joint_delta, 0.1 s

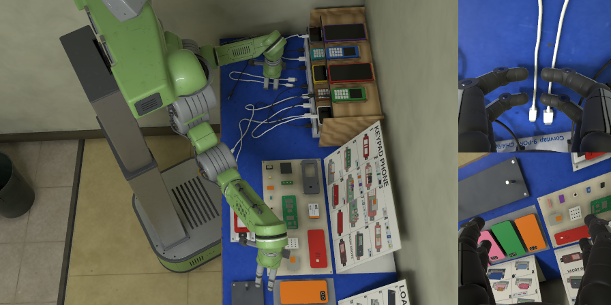R joints 88 -19 80 54 65 -153 -68, 98 -601 1006, 0 0 -100, 70 71 0, 126, tips 18 -74 147, 18 74 147, -18 74 147, -18 -74 147. L joints -19 5 20 70 139 117 32, 493 69 811, 2 4 -100, 61 79 4, 14, tips 19 14 131, 18 -15 131, -18 -15 130, -18 15 130. Torso joints 786. Base. Camera -124 -968 2527, 17 44 -88, 88 -47 -6

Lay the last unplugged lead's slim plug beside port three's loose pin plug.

R501498502501501499500500i500500500m500500500r500500500 L496515480484516457517487t500494496i500511494m500510494r500490494
